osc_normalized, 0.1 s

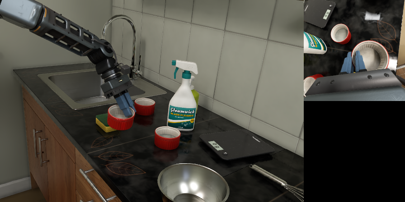R 383 -648 957, -4 -56 -83, -97 21 -9, 12. Camera -457 -1036 1370, 87 32 -37, 37 -92 8

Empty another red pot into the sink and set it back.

[-0.075, -0.068, -0.066, -0.067, 0.060, -0.011, 0.99]
